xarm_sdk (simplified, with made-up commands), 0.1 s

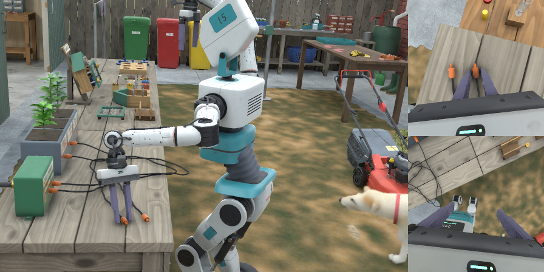R 341 -149 469, 0 0 -100, 0 -100 0, 128. L 105 715 15, -28 19 -94, 56 83 0, 30. Base. Camera -698 1882 775, 39 -86 -31, -90 -43 6
right.set_servo_cartesian([341.4, -149.1, 469.5, -179.9, -0.1, 0.0])
right.set_gripper_position(850)
left.set_servo_cartesian([104.9, 714.7, 15.3, 180.0, -19.7, 145.8])
left.set_gripper_position(201)
base.move(0.0, 0.0, 0.0)

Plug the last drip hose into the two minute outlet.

right.set_servo_cartesian([341.6, -148.3, 469.4, -180.0, 0.0, 0.0])
left.set_servo_cartesian([104.9, 714.7, 13.4, 180.0, -19.6, 145.8])
left.set_gripper_position(2)
base.move(-0.1, -0.1, 0.0)
